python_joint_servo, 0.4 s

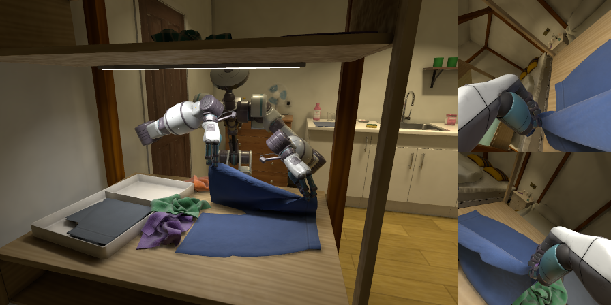R joints 110 26 -65 101 49 -95 60, 804 18 1050, 1 0 -100, 100 5 1, 0, tips 21 46 153, 31 64 155, 5 61 153. L joints 79 40 -34 99 6 -98 36, 853 406 944, 5 42 -91, -90 -37 -22, 1, tips 23 -41 154, 30 -62 155, 8 -61 154. Torso joints 378. Base. Camera 1826 217 1383, -95 -12 -27, -13 99 0
right.servo_j([1.928, 0.446, -1.126, 1.761, 0.854, -1.664, 1.052])
right.gripper.move(0.000)
right.move_thumb(0.021, 0.046, 0.153)
right.move_index(0.031, 0.064, 0.155)
right.move_middle(0.005, 0.061, 0.153)
left.servo_j([1.378, 0.690, -0.591, 1.736, 0.104, -1.717, 0.631])
left.gripper.move(0.001)
left.move_thumb(0.023, -0.041, 0.154)
left.move_index(0.030, -0.062, 0.155)
left.move_middle(0.008, -0.061, 0.154)
torso.move(0.378)
base.move(0.000, 0.000, 0.000)

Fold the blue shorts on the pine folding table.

right.servo_j([1.932, 0.447, -1.124, 1.774, 0.856, -1.674, 1.059])
right.move_thumb(0.026, 0.079, 0.139)
right.move_index(0.028, 0.039, 0.143)
right.move_middle(0.006, 0.053, 0.149)
left.servo_j([1.375, 0.697, -0.586, 1.752, 0.106, -1.724, 0.632])
left.gripper.move(0.000)
left.move_thumb(0.025, -0.076, 0.139)
left.move_index(0.028, -0.039, 0.144)
left.move_middle(0.007, -0.051, 0.149)
base.move(0.059, -0.012, 0.000)
